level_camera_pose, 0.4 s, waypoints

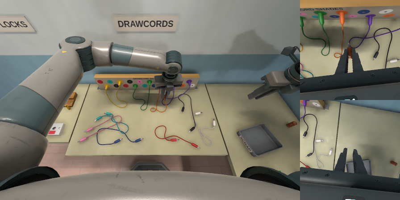R 481 457 326, 0 98 21, 100 0 0, 20. L 81 569 407, -2 100 10, 99 1 14, 12. Base. Head 0 56. Camera 663, 0 83 56, 100 0 0
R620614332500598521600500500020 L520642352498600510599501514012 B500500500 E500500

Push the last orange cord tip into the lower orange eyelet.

L548640362499599511600500504000
